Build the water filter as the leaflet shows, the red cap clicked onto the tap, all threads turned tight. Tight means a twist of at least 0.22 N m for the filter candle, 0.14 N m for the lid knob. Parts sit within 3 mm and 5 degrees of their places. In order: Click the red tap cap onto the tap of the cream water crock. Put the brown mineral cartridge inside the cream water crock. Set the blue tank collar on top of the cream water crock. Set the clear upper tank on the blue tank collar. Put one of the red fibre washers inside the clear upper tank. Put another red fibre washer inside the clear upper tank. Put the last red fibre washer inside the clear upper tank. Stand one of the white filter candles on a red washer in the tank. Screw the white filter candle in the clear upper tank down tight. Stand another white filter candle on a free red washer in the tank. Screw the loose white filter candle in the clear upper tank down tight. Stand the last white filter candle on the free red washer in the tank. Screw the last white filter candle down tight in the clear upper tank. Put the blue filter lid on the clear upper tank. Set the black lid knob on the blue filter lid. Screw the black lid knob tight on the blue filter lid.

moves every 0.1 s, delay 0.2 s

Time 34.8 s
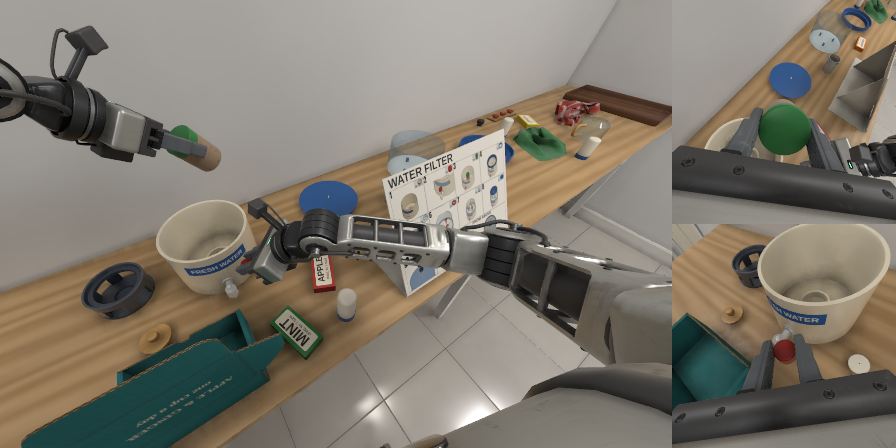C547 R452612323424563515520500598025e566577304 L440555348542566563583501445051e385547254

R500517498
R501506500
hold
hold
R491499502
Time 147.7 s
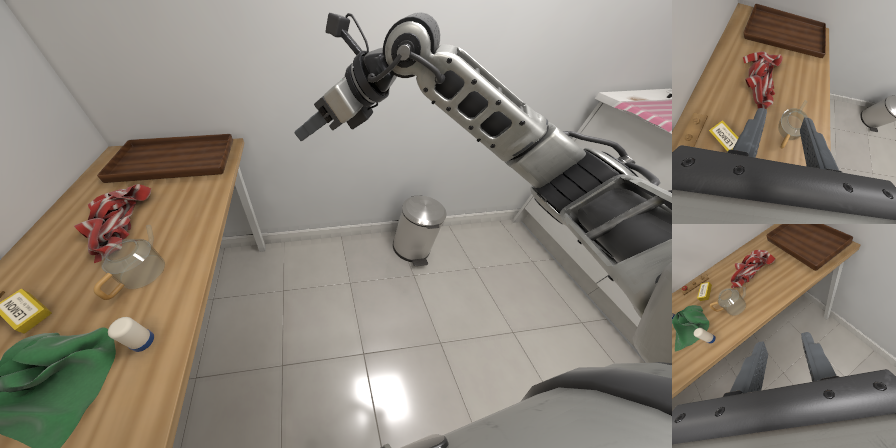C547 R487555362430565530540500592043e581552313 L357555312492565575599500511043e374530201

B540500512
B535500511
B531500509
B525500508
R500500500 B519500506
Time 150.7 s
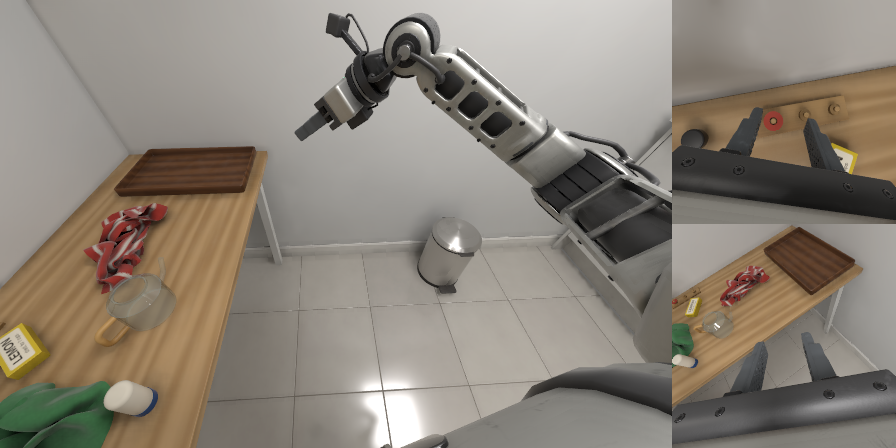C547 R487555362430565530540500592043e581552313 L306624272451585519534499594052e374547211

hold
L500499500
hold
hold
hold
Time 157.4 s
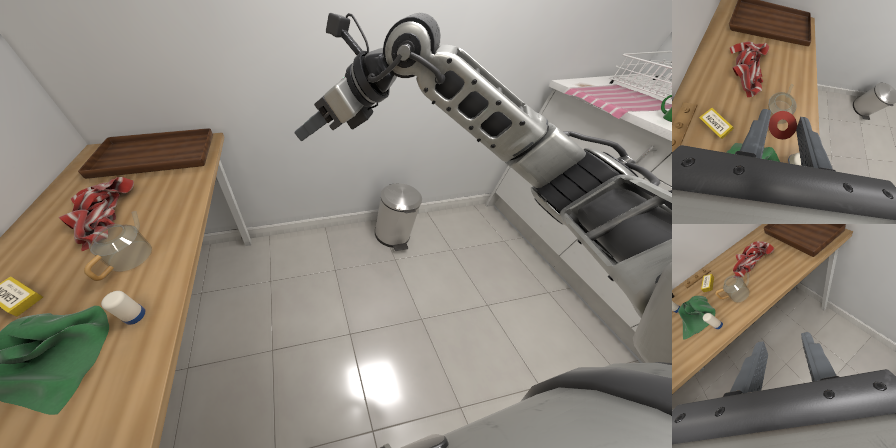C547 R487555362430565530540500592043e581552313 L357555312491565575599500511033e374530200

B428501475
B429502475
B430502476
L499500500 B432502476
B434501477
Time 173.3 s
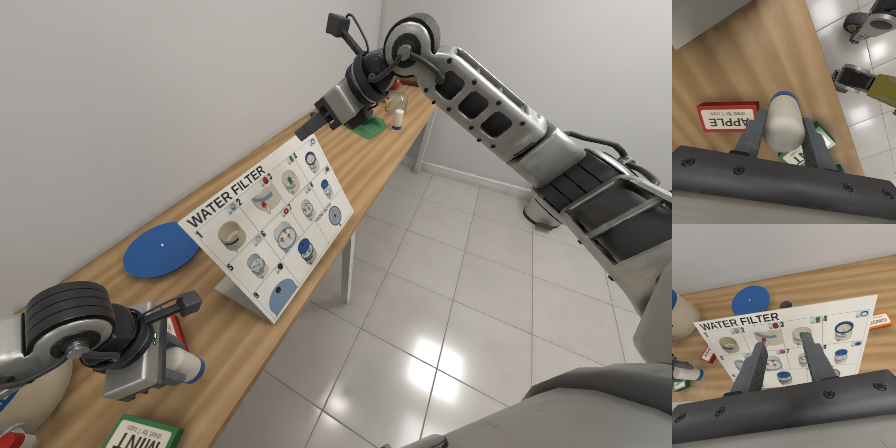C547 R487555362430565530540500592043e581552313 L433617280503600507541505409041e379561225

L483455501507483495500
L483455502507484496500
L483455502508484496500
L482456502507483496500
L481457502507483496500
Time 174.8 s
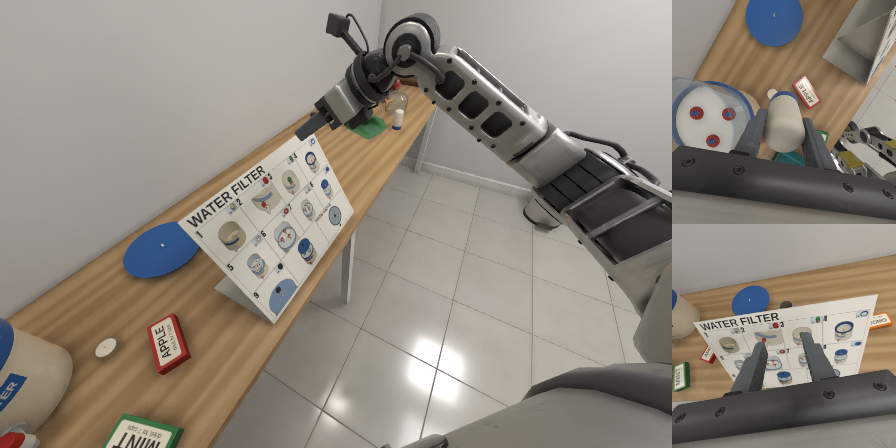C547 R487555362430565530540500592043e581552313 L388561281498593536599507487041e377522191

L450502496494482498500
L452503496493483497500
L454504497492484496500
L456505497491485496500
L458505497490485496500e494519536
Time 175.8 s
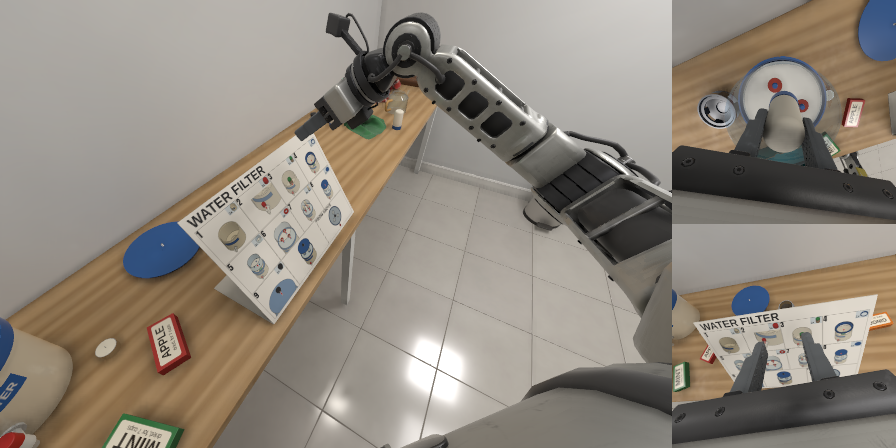C547 R487555362430565530540500592043e581552313 L338566277499600504589499546041e372537215

L499515500
hold
L501500500500501500500
hold
L500501500
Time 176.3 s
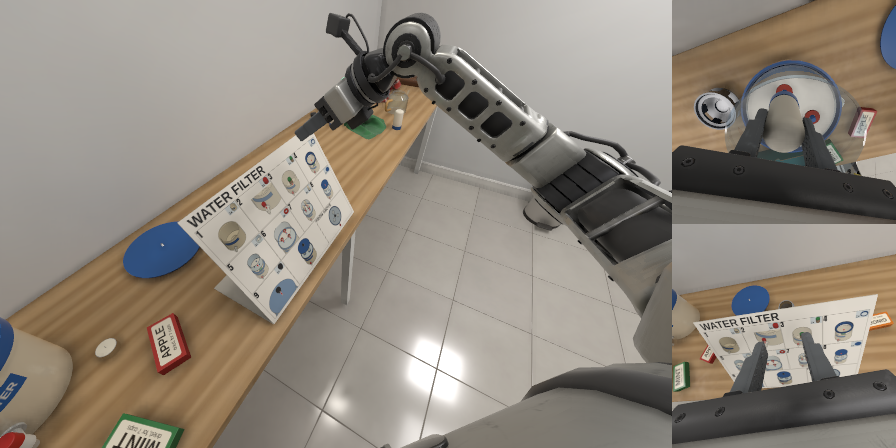C547 R487555362430565530540500592043e581552313 L334576276500600501586500551041e373539217

L500512501
L501524501
L501528500
L501526500
L501520500
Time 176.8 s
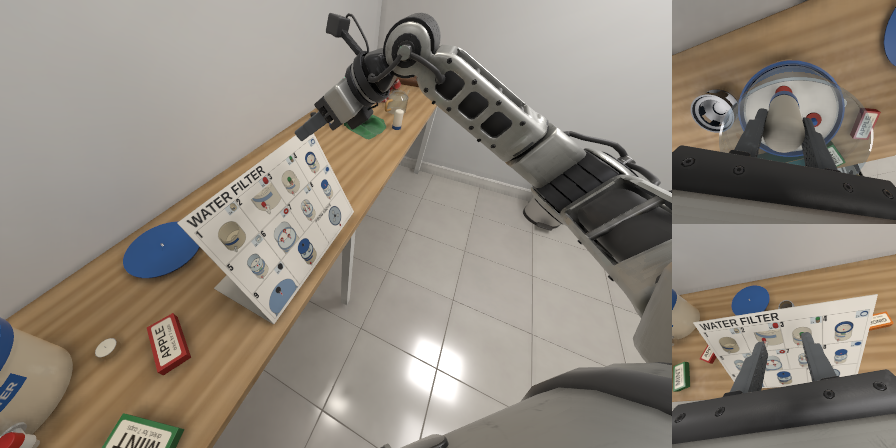C547 R487555362430565530540500592043e581552313 L335580276500600500587500550041e373540216

L500514500
hold
L500502500
hold
hold
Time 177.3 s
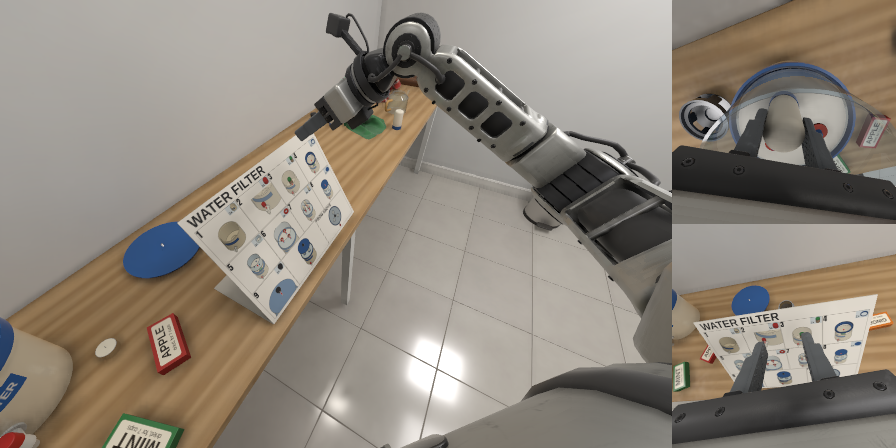C547 R487555362430565530540500592043e581552313 L335591277500600501587500550041e373542215

L500502500500520500500
L500502500500541500500
L500502500500549500500
L500502500500549500500
L500502500500549500500
L500502500500550500500
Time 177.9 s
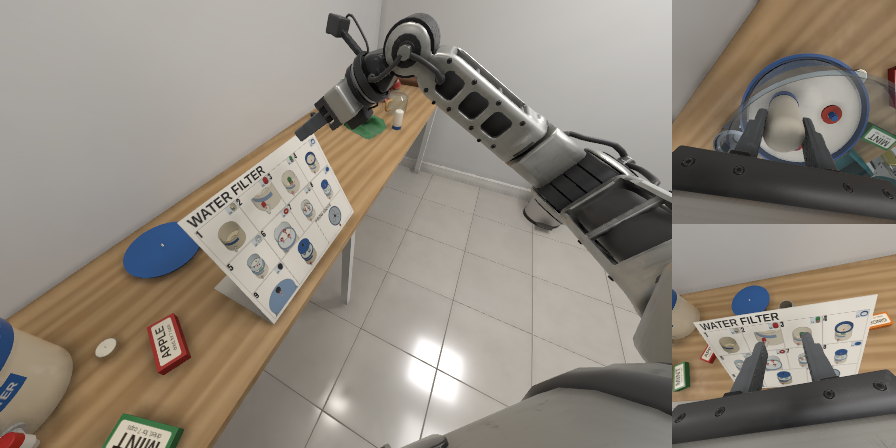C547 R487555362430565530540500592043e581552313 L335591277500600501600500495041e373542215

L500502500500550500500
L500502500500550501500
L500502500500550501500
L500502500500550501500
L500502500500550501500
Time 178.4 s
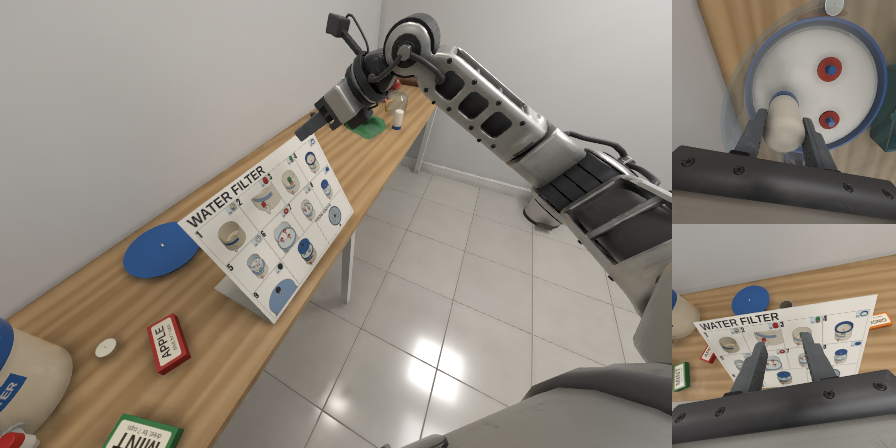C547 R487555362430565530540500592043e581552313 L335591277500600500556500417041e373542215

L500502500500550500500
L500502500500549500500
L500502500501549500500
L500502500501550500500
L500502500501547500500
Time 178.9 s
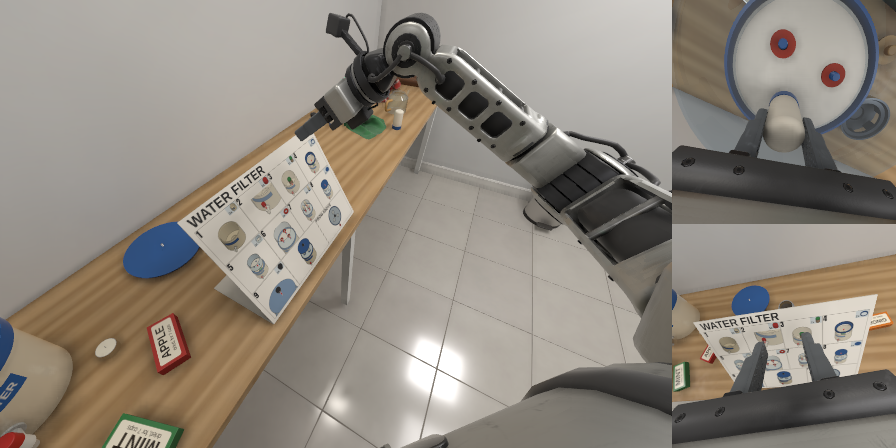C547 R487555362430565530540500592043e581552313 L335591276500600500468500405041e373541215

L500502500501529500500
L500502500501511500500
hold
hold
L500502500501500500510
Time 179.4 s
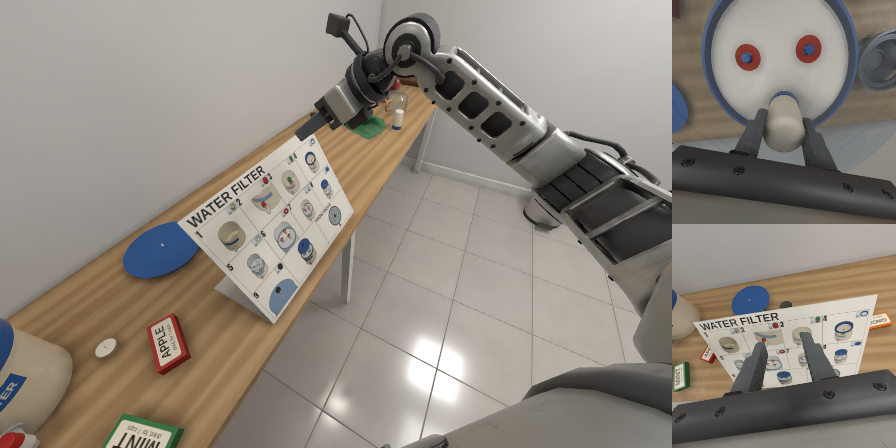C547 R487555362430565530540500592043e581552313 L335591276500600500424500435041e373541215

L500502500501500500506
hold
hold
L500499500500496500500
L500500500500477500500
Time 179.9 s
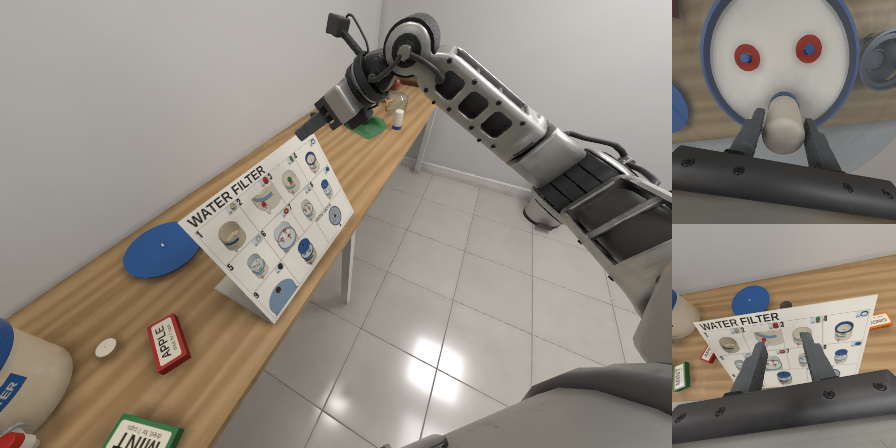C547 R487555362430565530540500592043e581552313 L335591276500600501424500435047e373541215

L500500501500456500500
L500500500500447500500
L500500500500445500500
L499500500500445500500
L500500500500445500500
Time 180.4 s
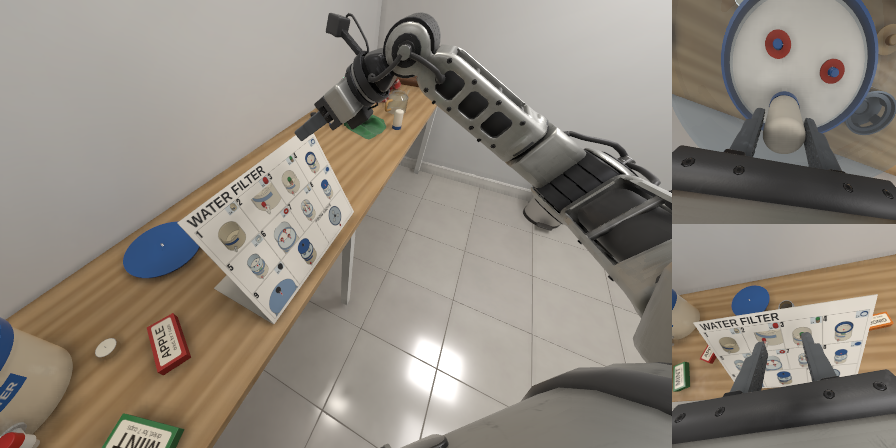C547 R487555362430565530540500592043e581552313 L335591276500600500479500402047e373541215

L500500500500445500500
L500500500500445500500
L500500500500444500500
L500500500501444500500
L500500500501445500500
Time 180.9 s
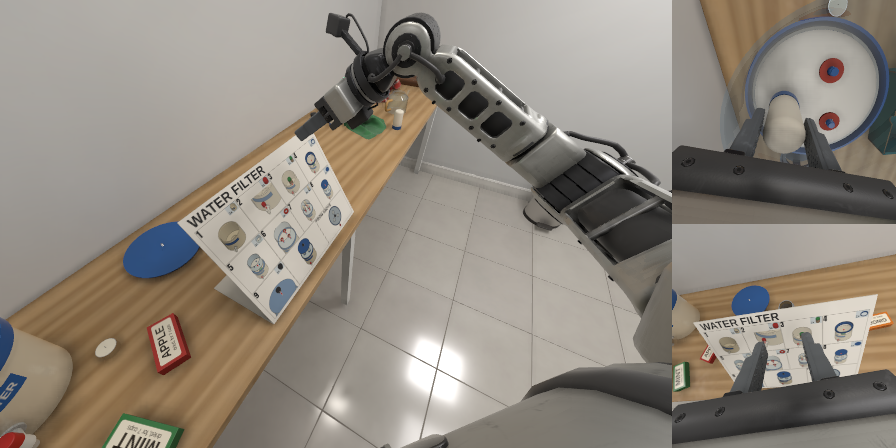C547 R487555362430565530540500592043e581552313 L335591276500600500574500433047e373542215

L500499500500445499500
L500500500500445499500
L500500500500445500500
L500500500500445500500
L500500500500445500500
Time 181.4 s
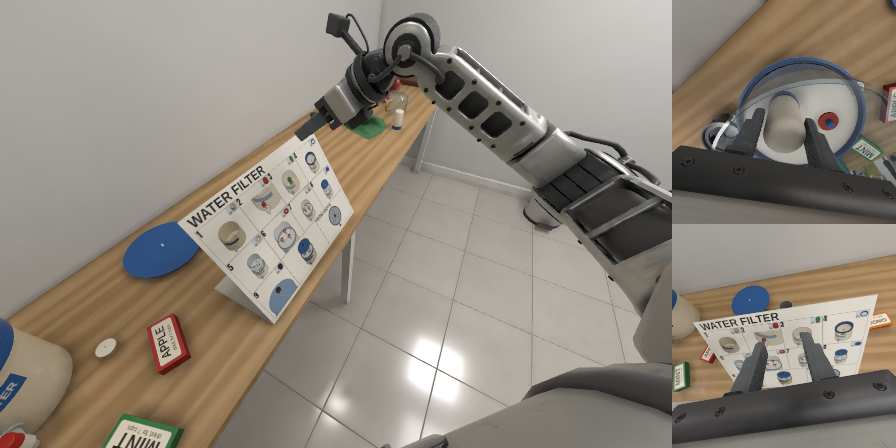C547 R487555362430565530540500592043e581552313 L335591276500600501595500530047e373542215

L500500500500445500500
L500500500500444500500
L500500500500444500500
L501500500500445499500
L501500500500445499500
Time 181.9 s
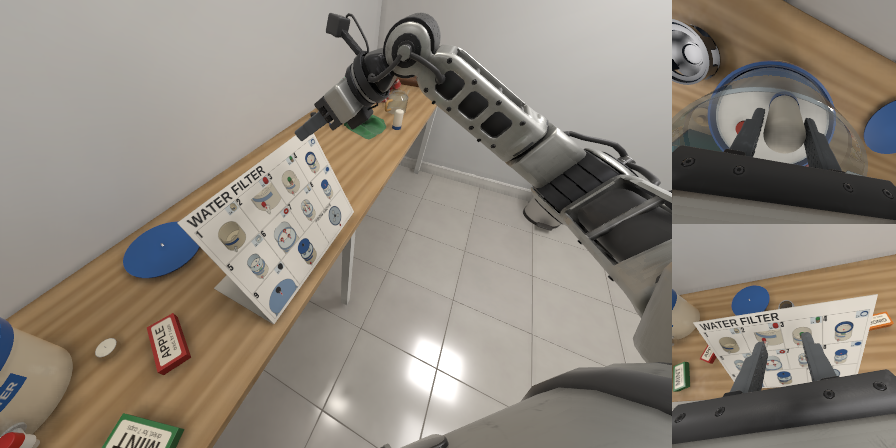C547 R487555362430565530540500592043e581552313 L335591276500600501521499598047e373543215

L500500500500445500500
L499500500500445500500
L500500500500445500500
L500500500500444500500
L500499500500444500500
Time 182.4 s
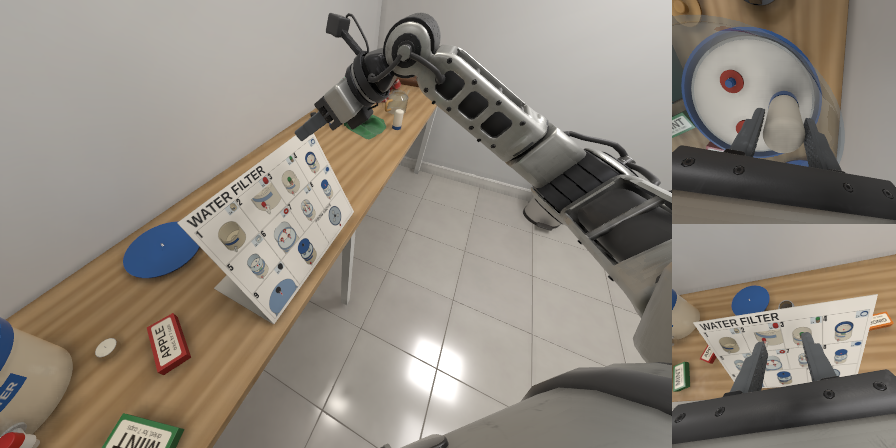C547 R487555362430565530540500592043e581552313 L335591276500600501434499575047e373544215

L500500500500445499500
L500500500500449499500
L500500500500468500500
L500500500500489500500
hold
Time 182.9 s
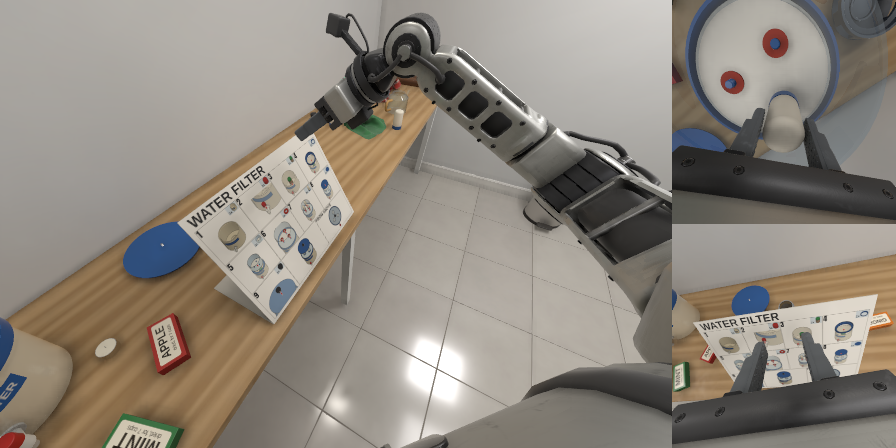C547 R487555362430565530540500592043e581552313 L335591276500600501403500477047e374545216

L500500500500500500500
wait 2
L500500500500500500460
L500500500500500500460
L500500500500500500460
L500500500500500500490
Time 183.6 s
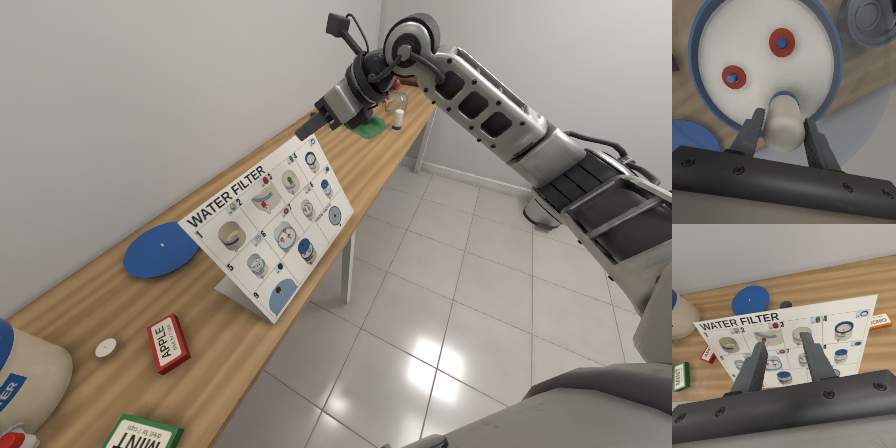C547 R487555362430565530540500592043e581552313 L335591276500600501404500473045e374545216

L500500500500504500490
L500500500500523500490
L500500500500544500500
L500500500500553500500
L500500500500555500500
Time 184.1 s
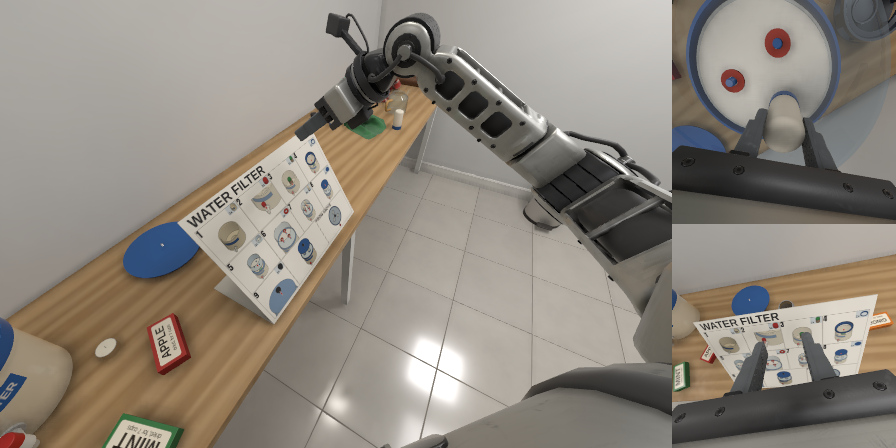C547 R487555362430565530540500592043e581552313 L335591276500600501402500480041e373544216

L500500500500556500500
L500500500500556500500
L500500500500555501500
L500500500500555501500
L500500500500555501500
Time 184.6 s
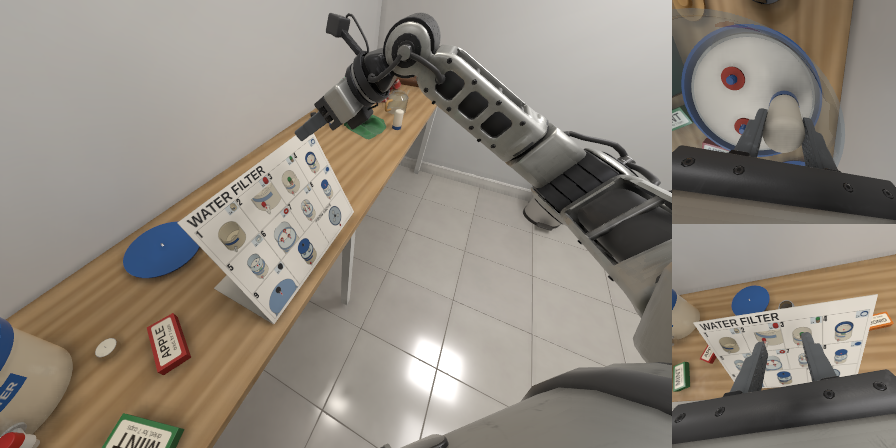C547 R487555362430565530540500592043e581552313 L335591276500600500430500572041e373544216

L500500500500555501500
L500500500500556501500
L500500500501556500500
L500500500501555500500
L500500500501555500500
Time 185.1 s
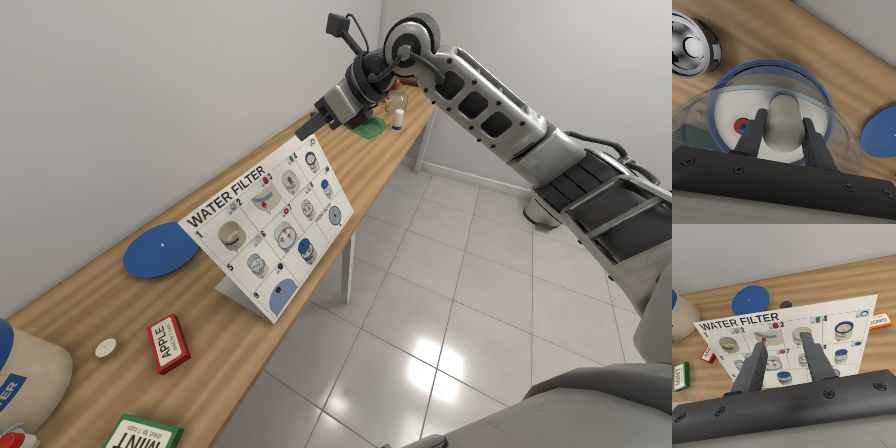C547 R487555362430565530540500592043e581552313 L335591276500600500526500596041e373543215

L500500500501555500500
L500500500501555500500
L500500500501556500500
L500500500501556500500
L500500500501555500500
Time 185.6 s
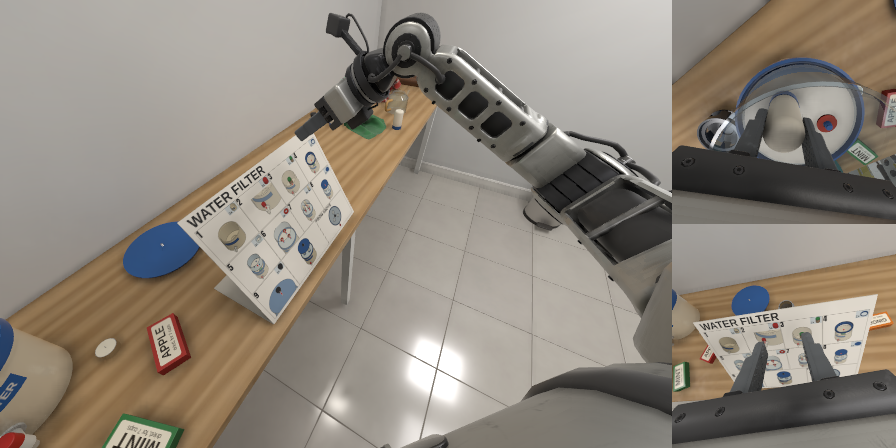C547 R487555362430565530540500592043e581552313 L335591276500600500599500516041e373542215

L500500500501555500500
L500500500501555500500
L500500500501555500500
L500500500500555500500
L500500500500556500500
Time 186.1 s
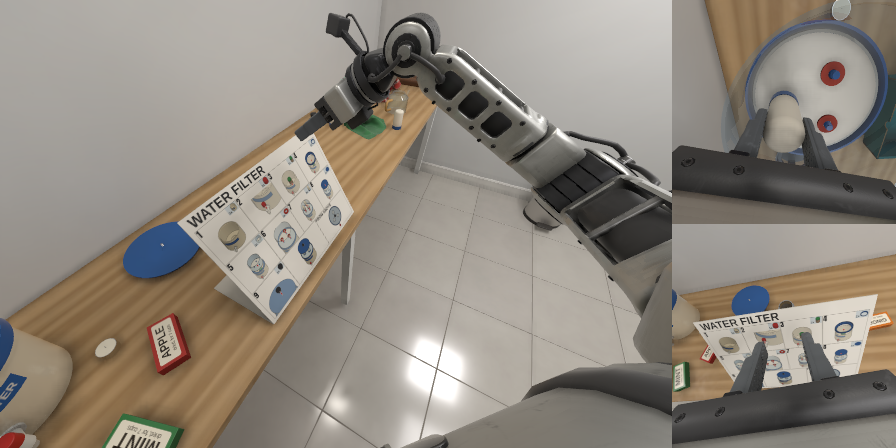C547 R487555362430565530540500592043e581552313 L335591276500600500563500422041e373541215

L500500500500556500500
L500500500500555500500
L500500500500555500500
L500500500500552500500
L500500500500532500500
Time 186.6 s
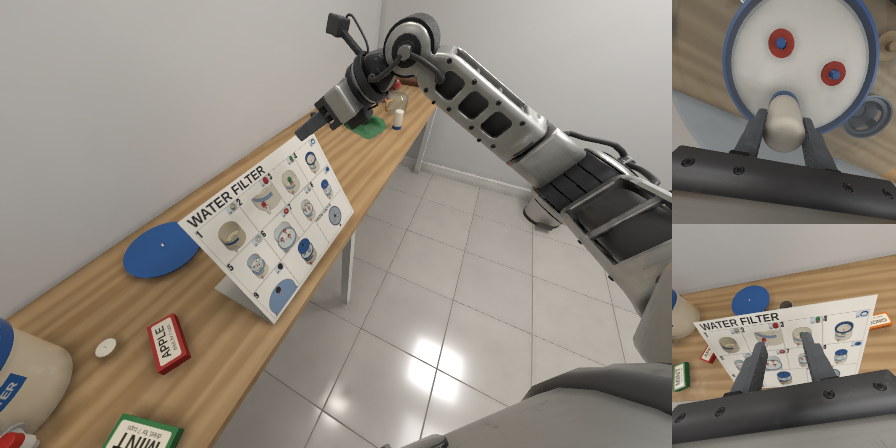C547 R487555362430565530540500592043e581552313 L335591276500600500464500407041e373541215

L500500500500511500500
hold
hold
L500500500500500500510
L500500500500500500506
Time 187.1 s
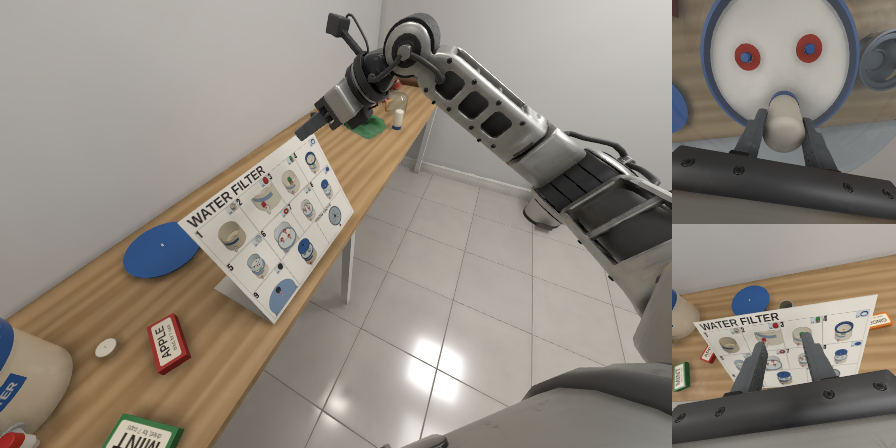C547 R487555362430565530540500592043e581552313 L335591276500600500424500435041e373541215

hold
hold
L500500500500496500500
L500500500500477500500
L500500500500456500500
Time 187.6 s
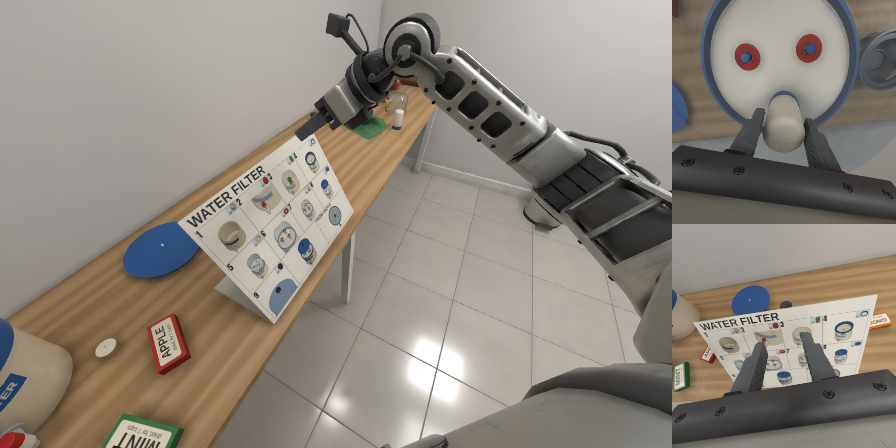C547 R487555362430565530540500592043e581552313 L335591276500600500425500434047e373541215

L500500500500447500500
L500500500500445500500
L500500500500445499500
L500500500501445499500
L500500500500445500500
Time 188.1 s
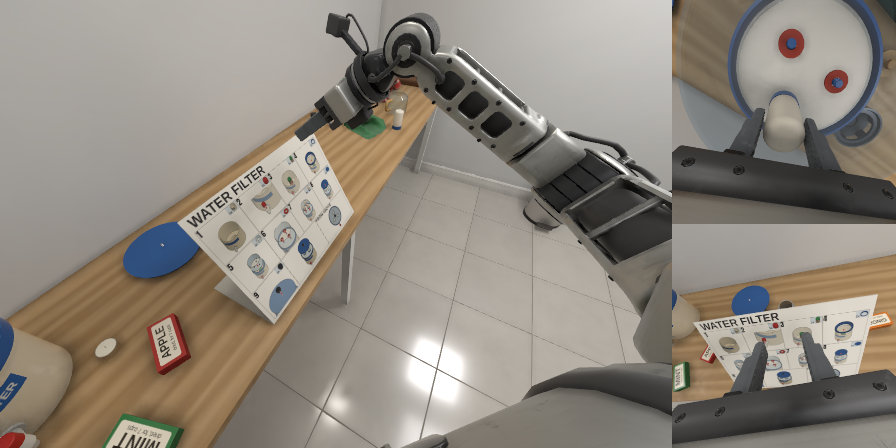C547 R487555362430565530540500592043e581552313 L335591276500600500500500400047e373541215

L500500500500445500500
L500500501500445500500
L500500500500444500500
L500500500500444500500
L500500500500445500500
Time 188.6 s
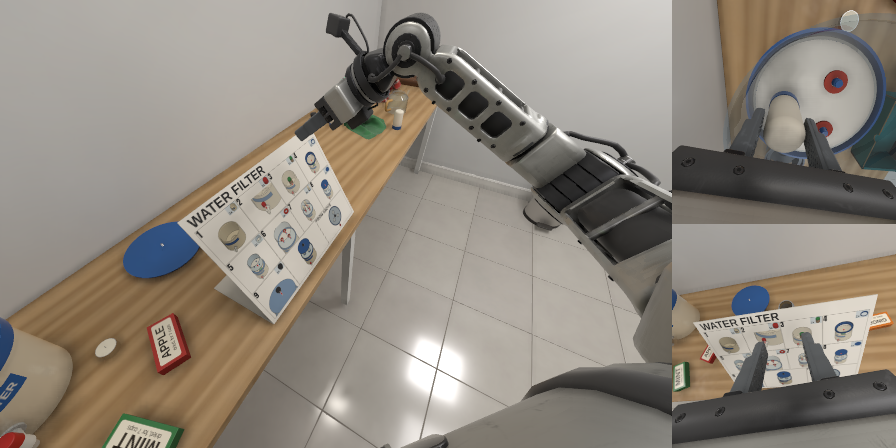C547 R487555362430565530540500592043e581552313 L335591277500600500581500441047e373542215

L500500500500445500500
L500500500500445500500
L500500500500445500500
L500500500500445500500
L500500500500445500500
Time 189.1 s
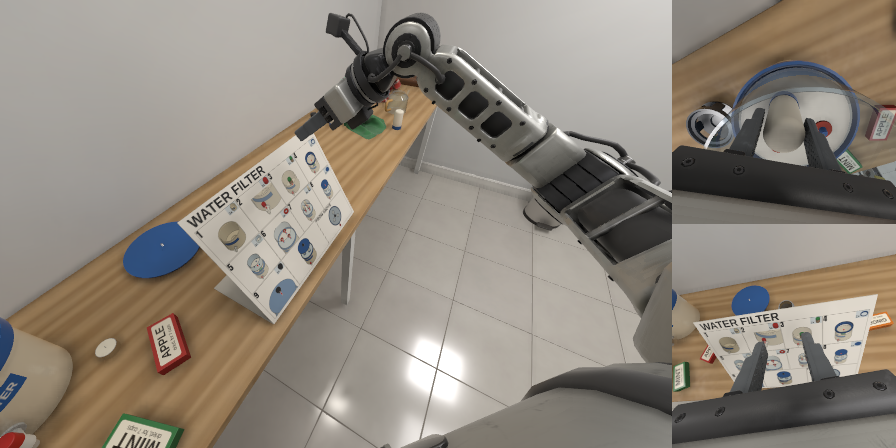C547 R487555362430565530540500592043e581552313 L335591277500600500587500549047e373542215

L500500500500445500500
L500500500500445500500
L500500500500445500500
L500500500500444500500
L500500500501444500500
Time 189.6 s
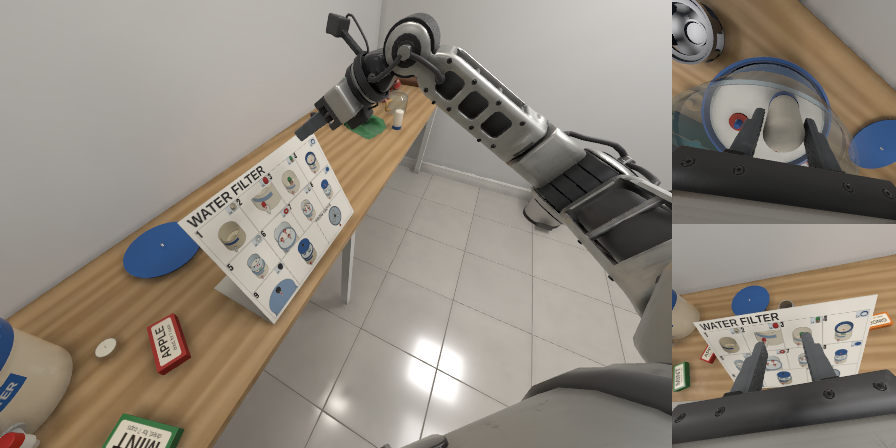C547 R487555362430565530540500592043e581552313 L335591276500600500501500600047e373543215

L500500500501445500500
L500500500500445499500
L500500500500445499500
L500500500500445500500
L500500500500445500500
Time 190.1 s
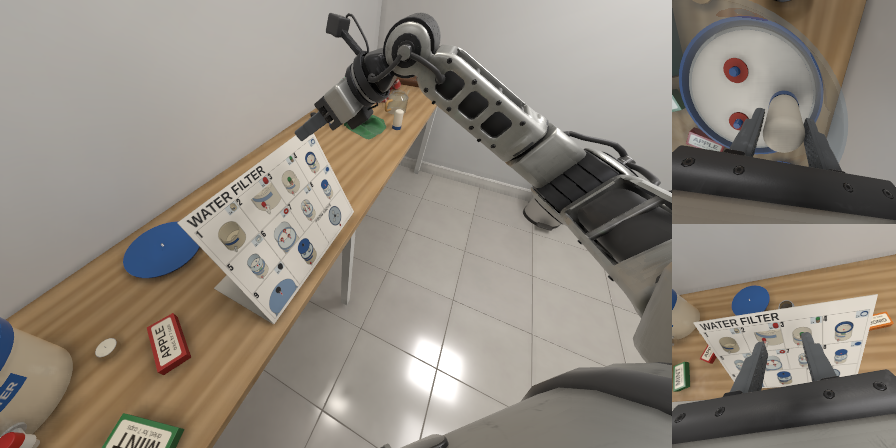C547 R487555362430565530540500592043e581552313 L335591277500600501414500551047e373544215

L500500500500449500500
L500500500500468499500
L500500500500488499500
L500500500500498500500
hold
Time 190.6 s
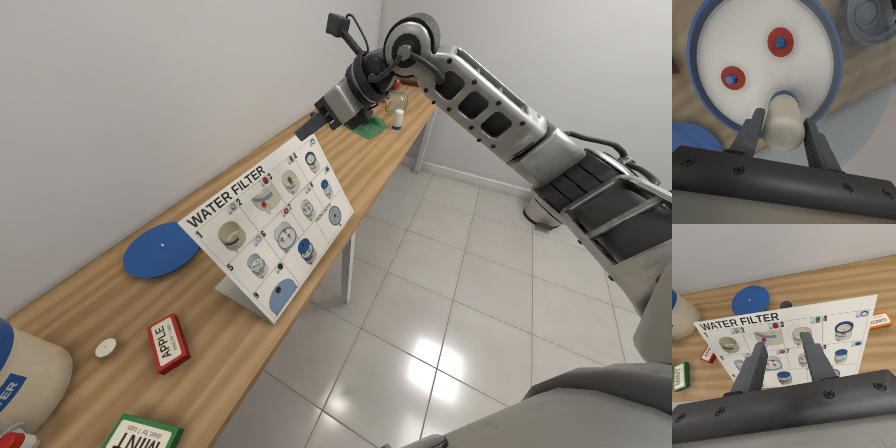C547 R487555362430565530540500592043e581552313 L335591276500600501403500475047e374545216

L500500500500501500460
L500500500500500500460
L500500500500500500460
L500500500500500500490
L500500500500504500490
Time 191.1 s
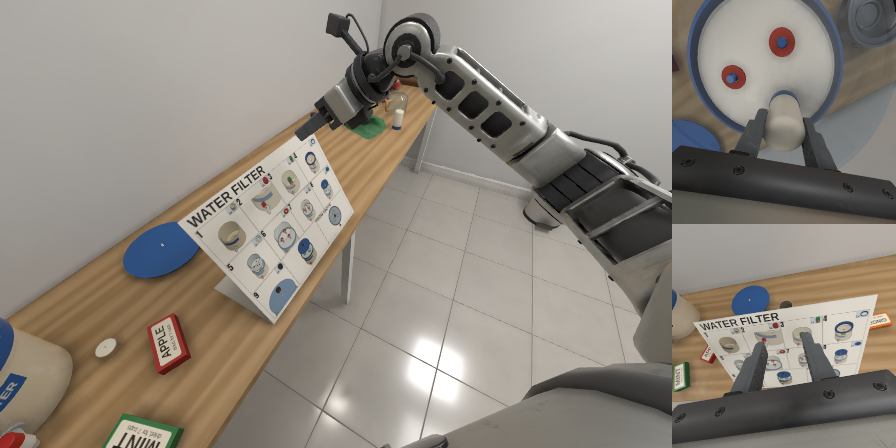C547 R487555362430565530540500592043e581552313 L335591277500600501404500473041e374545216

L500500500500523500490
L500500500500544500500
L500500500500553500500
L500500500500555501500
L500500500500555501500
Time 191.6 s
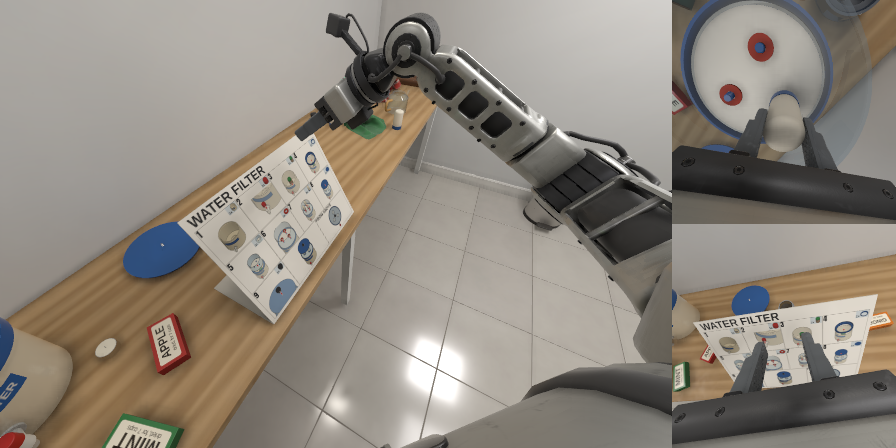C547 R487555362430565530540500592043e581552313 L335591277500600501401500517041e373544216

L500500500500555501500
L500501500500556501500
L499501500500556501500
L499501500500555501500
L499501500501555501500
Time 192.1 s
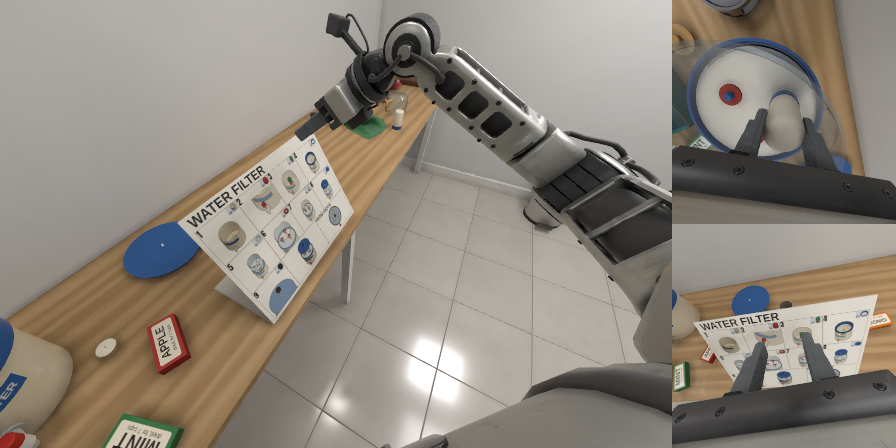C547 R487555362430565530540500592043e581552313 L335591276500600500456500590041e373543216

L499501501501555501500
L500501501501556501500
L500501501501556500500
L500501501501555500500
L500500501501555500500
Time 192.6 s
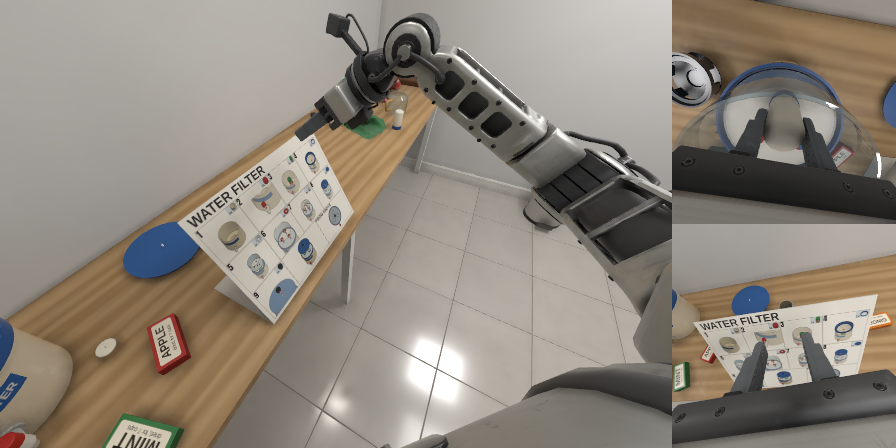C547 R487555362430565530540500592043e581552313 L335591276500600500564500577041e373543216

L500500501501555500500
L500500501501556500500
L500500501501556500500
L500501501501555500500
L500501500501555500500
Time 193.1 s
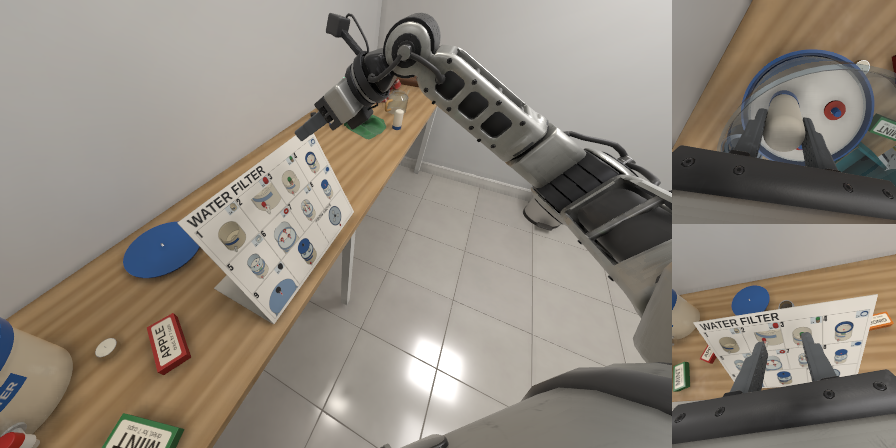C547 R487555362430565530540500592043e581552313 L335592276500600500599500484041e373542215

L500501500500555500500
L500501500500555500500
L500501500500555500500
L500501500500556500500
L500501500500556500500
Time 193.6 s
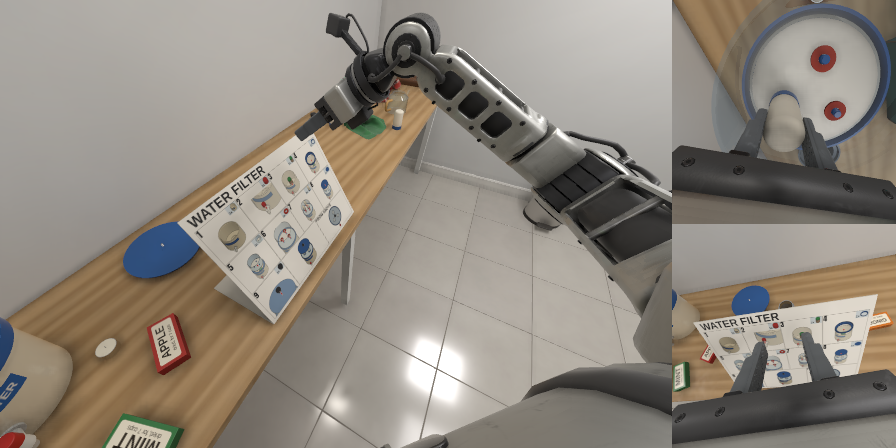C547 R487555362430565530540500592043e581552313 L335592276500600500536500407041e373541215

L500501500500555500500
L500500500500555500500
L500500500500552500500
L500500500500532500500
L500500500500511500500
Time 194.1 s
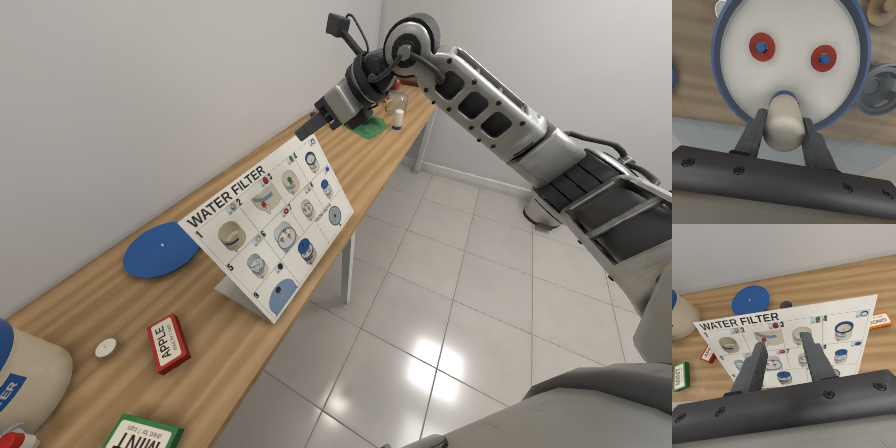C547 R487555362430565530540500592043e581552313 L335592277500600500446500416041e373541215

hold
hold
L500500500500500500510
L500500500500500500506
hold
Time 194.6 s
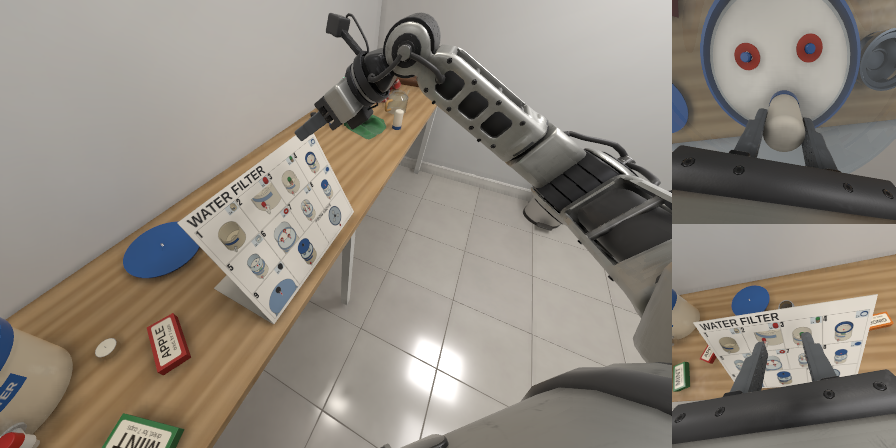C547 R487555362430565530540500592043e581552313 L335592277500600500424500435041e373541215

hold
L500500500500496500500
L500500500500477500500
L500500500500456500500
L500500500500447500500
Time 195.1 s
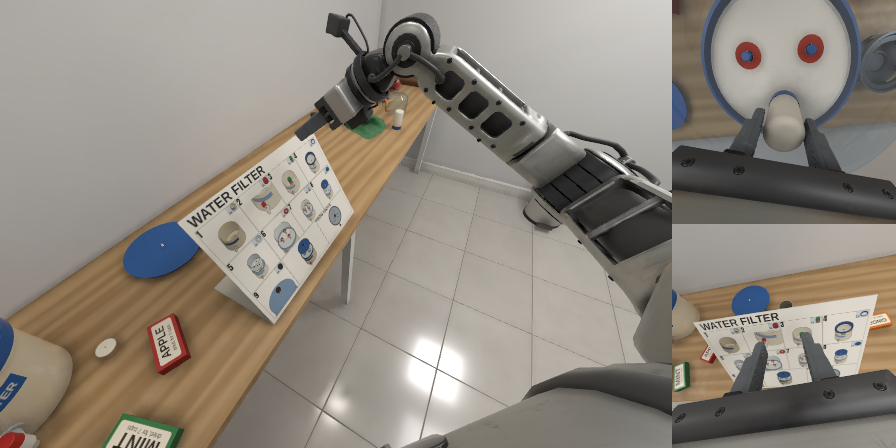C547 R487555362430565530540500592043e581552313 L335592277500600500429500430047e373541215

L500501499500445500500
L500501500500445500500
L500500500500445500500
L500499500501444500500
L500499500501444500500
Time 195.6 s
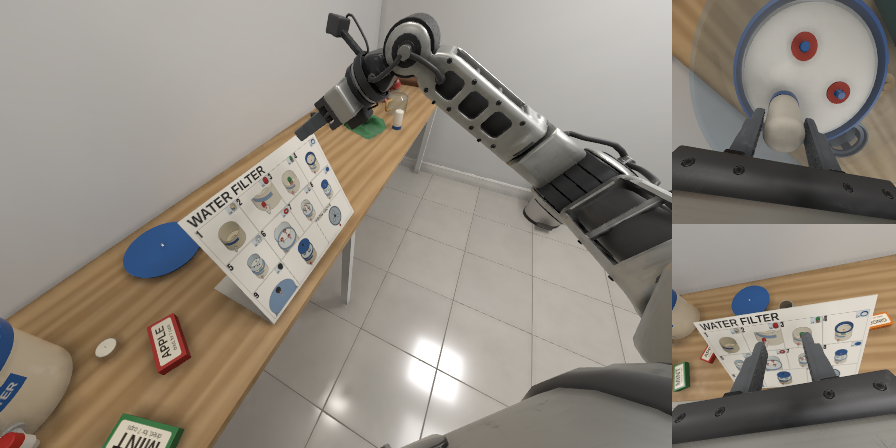C547 R487555362430565530540500592043e581552313 L335592277500600500520500402047e373541215

L500500500500445499500
L500501500500445499500
L500500500500445500500
L500500500500445500500
L500500500500445500500
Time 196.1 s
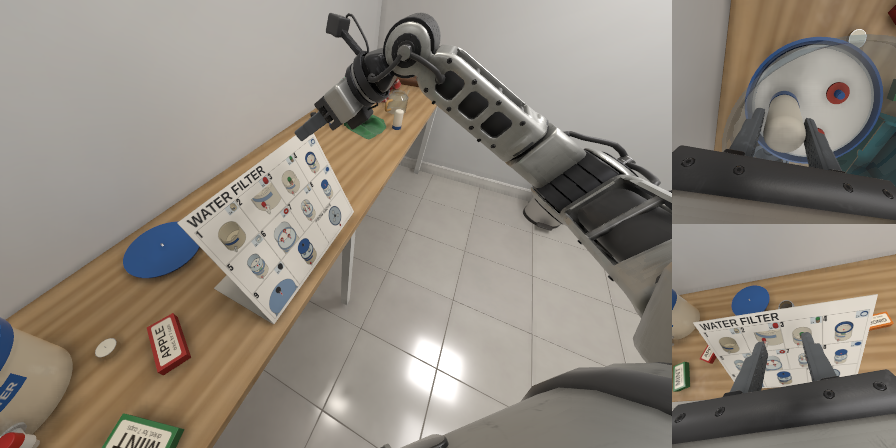C547 R487555362430565530540500592043e581552313 L335592276500600501595500469047e373542215

L500500500500445500500
L500500500500445500500
L500500500500444500500
L500500500500444500500
L500500500500445500500
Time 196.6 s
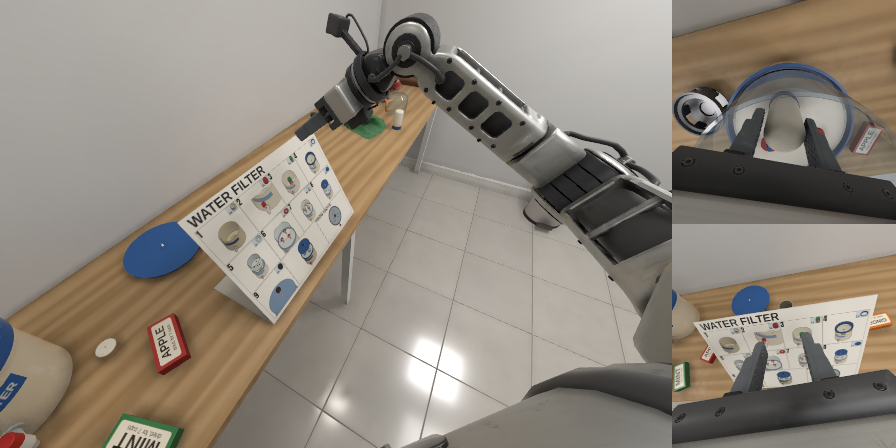C547 R487555362430565530540500592043e581552313 L335592276500600501575500566047e373543215

L500500500500445499500
L500500500500445499500
L500500500500445500500
L500500500500445500500
L500500500500445500500
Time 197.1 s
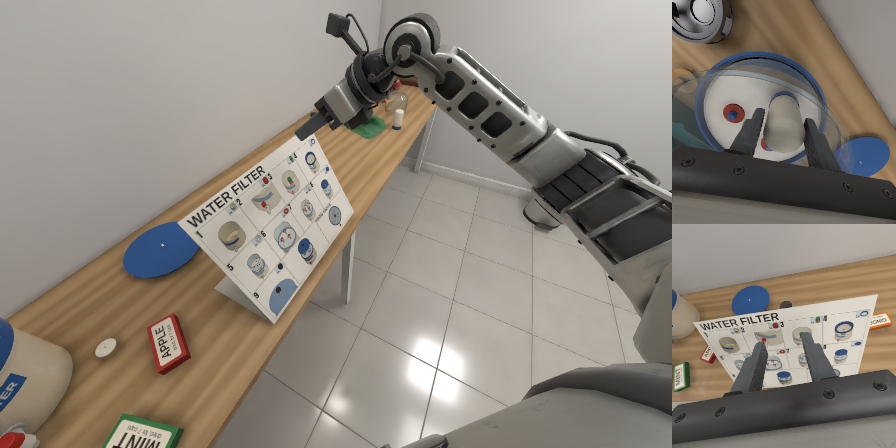C547 R487555362430565530540500592043e581552313 L335592276500600500480500598047e373543216

L500501500500444500500
L500500500500444500500
L500499500500445500500
L500500500500445500500
L500501500500449499500
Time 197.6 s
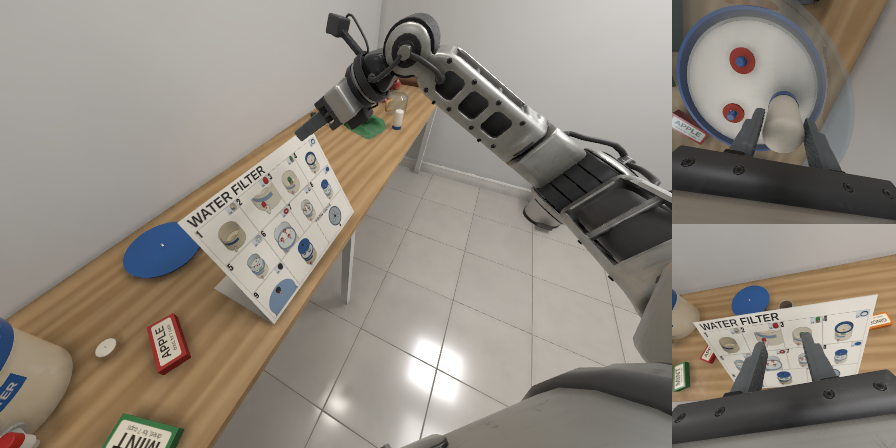C547 R487555362430565530540500592043e581552313 L335592276500600501409499541047e373544215

L500500500500468499500
hold
L500500500500498500500
hold
hold
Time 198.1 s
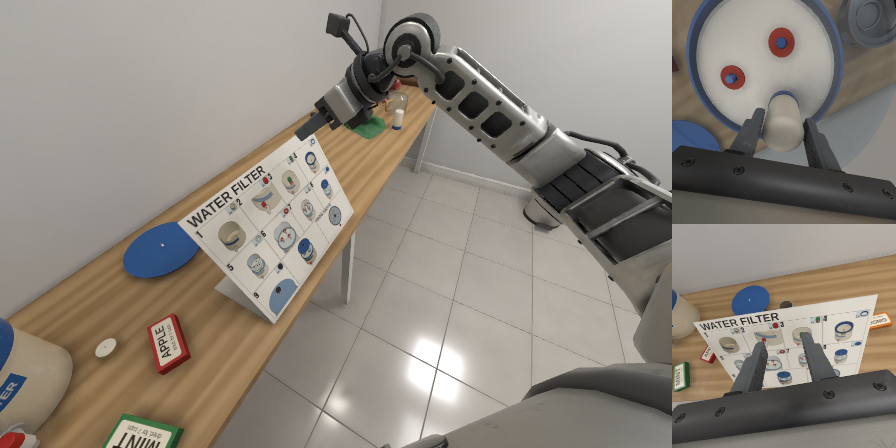C547 R487555362430565530540500592043e581552313 L335592276500600500404500473047e374545216

hold
hold
L501500500
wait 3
L500500500500500500460
L500500500500500500460
L500500500500500500460
hold
hold
